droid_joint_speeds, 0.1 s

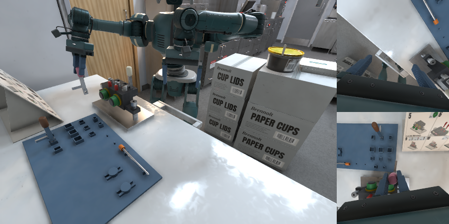R joints 108 62 -95 104 -96 89 59, 504 -327 227, 32 -10 -94, -30 -95 0, 23. L joints 108 25 -95 80 -75 95 -125, 515 110 234, 0 0 -100, 0 -100 0, 110. Torso joints 409. Base. Camera 1100 183 498, -81 -16 -56, -21 98 2

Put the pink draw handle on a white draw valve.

[0.25, -0.15, 0.23, 0.18, 0.29, 0.36, 0.09, 1.00, 0.00, 0.00, 0.00, -0.01, 0.00, 0.00, -0.01, 0.00, 0.000, 0.000, 0.000, 0.00]
